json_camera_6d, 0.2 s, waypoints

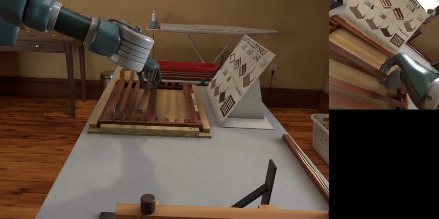R -61 -88 1175, -5 92 40, 99 8 -6, 13, tips 15 32 124, 24 59 126, 7 60 125, -10 43 56, -22 42 51. Base. Camera 464, 5 -93 -38
{"arm": {"position": [-0.061, -0.088, 1.175], "rotation": [0.088, -0.395, 0.915, 0.995, 0.079, -0.062], "gripper": 0.013, "thumb": [0.015, 0.032, 0.124], "index": [0.024, 0.059, 0.126], "middle": [0.007, 0.060, 0.125], "ring": [-0.010, 0.043, 0.056], "little": [-0.022, 0.042, 0.051]}, "base": [0.000, 0.000, 0.000]}

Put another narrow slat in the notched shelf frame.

{"arm": {"position": [-0.081, -0.085, 1.223], "rotation": [0.012, -0.407, 0.913, 0.999, 0.053, 0.011], "gripper": 0.000, "thumb": [0.017, 0.049, 0.118], "index": [0.022, 0.050, 0.122], "middle": [0.006, 0.051, 0.122], "ring": [-0.011, 0.043, 0.055], "little": [-0.021, 0.042, 0.051]}, "base": [0.000, 0.000, 0.000]}
